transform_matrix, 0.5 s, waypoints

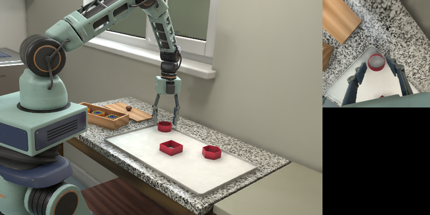R 567 -132 47, 0 1 -100, 66 -75 -1, 71. Base. Camera -702 -750 557, 85 43 -31, 47 -88 6
matrix: 0.752 0.659 -0.003 0.567 0.659 -0.752 0.006 -0.132 0.002 -0.007 -1.000 0.047; gripper: 0.071
base: 0.000 0.000 0.000

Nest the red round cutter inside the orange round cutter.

matrix: 0.752 0.659 -0.003 0.567 0.659 -0.752 0.006 -0.133 0.002 -0.007 -1.000 0.047; gripper: 0.057
